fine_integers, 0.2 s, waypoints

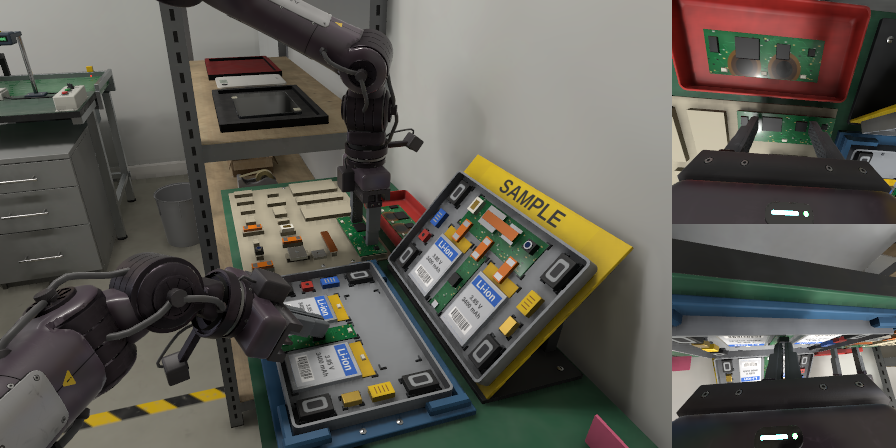R 452 57 23, 77 25 -59, -30 95 1, 2. L 599 296 14, 0 0 -100, 0 -100 0, 72. Base. Camera 358 -368 399, 24 85 -47, 96 -28 0
45194,5680,2340,-3291,21827,1829,248,59912,29572,1402,-31416,39,-49,7202,0,0,0

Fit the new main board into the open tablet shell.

45008,5392,1042,-3335,22143,1675,624,59937,29643,1887,-31417,-70,-31,5204,-28,5,-4
